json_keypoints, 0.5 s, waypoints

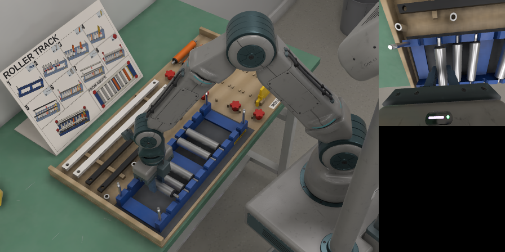R 392 327 899, 0 0 -100, 20 -98 0, 24. Base. Camera -303 790 2088, 50 -42 -76, -68 -73 -4
{"arm": {"points": [392.4, 327.0, 1019.1, 387.8, 348.6, 899.1, 396.6, 305.7, 899.1]}, "base": [0.0, 0.0, 0.000]}

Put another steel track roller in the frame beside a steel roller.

{"arm": {"points": [392.6, 327.2, 992.9, 390.4, 337.2, 873.0, 394.4, 317.6, 872.9]}}
